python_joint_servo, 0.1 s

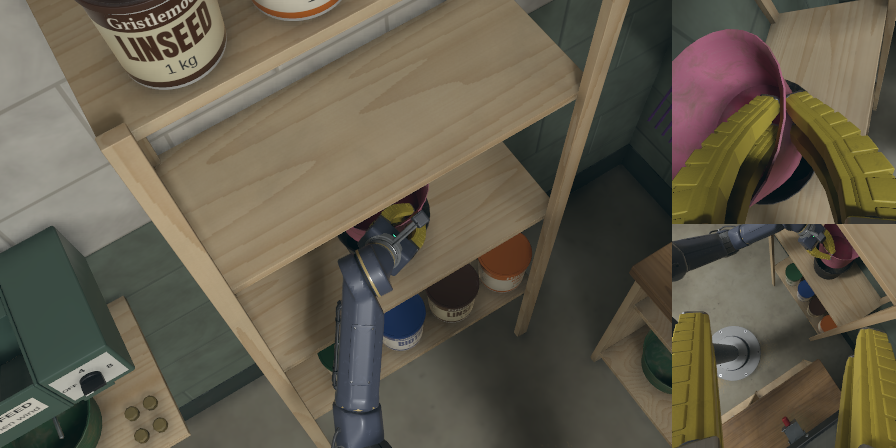R joints 165 6 -138 82 -5 82 98, 432 98 1541, -5 61 -79, 100 5 -3, 110. L joints 9 41 21 110 -149 89 -64, 595 532 1009, 79 -18 -58, -45 -82 -35, 2. Camera -75 380 2356, 42 19 -89, 20 -97 -12
right.servo_j([2.884, 0.103, -2.411, 1.437, -0.095, 1.439, 1.709])
right.gripper.move(0.110)
left.servo_j([0.157, 0.723, 0.367, 1.915, -2.608, 1.549, -1.118])
left.gripper.move(0.002)

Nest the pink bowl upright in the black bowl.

left.servo_j([0.156, 0.721, 0.368, 1.921, -2.612, 1.546, -1.116])
left.gripper.move(0.000)
